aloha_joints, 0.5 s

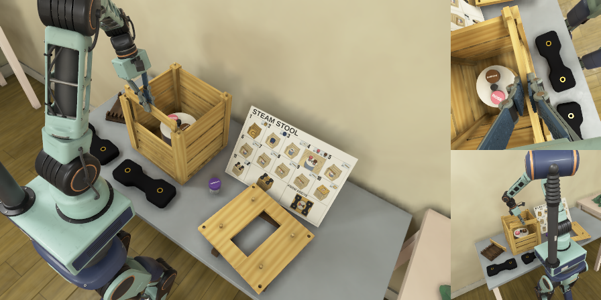R joints -1 19 32 114 -29 65 -37, 397 105 328, -3 -34 -94, -100 9 0, 8. Torso joints 405. Base. Camera -162 -535 1116, 55 32 -78, 56 -82 6
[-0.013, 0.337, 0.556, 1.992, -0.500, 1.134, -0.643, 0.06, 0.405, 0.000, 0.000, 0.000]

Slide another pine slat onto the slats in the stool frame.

[-0.056, 0.429, 0.561, 1.984, -0.595, 1.149, -0.529, 0.00, 0.405, 0.000, 0.000, 0.000]
